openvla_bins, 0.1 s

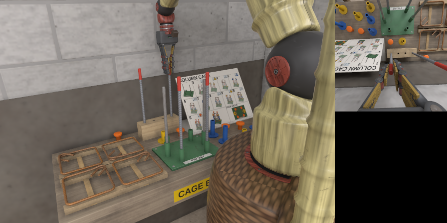R 7 -202 1106, 6 94 35, -88 21 -42, 14. Base. Camera 518, -5 -94 -35

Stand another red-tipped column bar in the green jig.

128 128 128 128 128 128 0 128 128 128
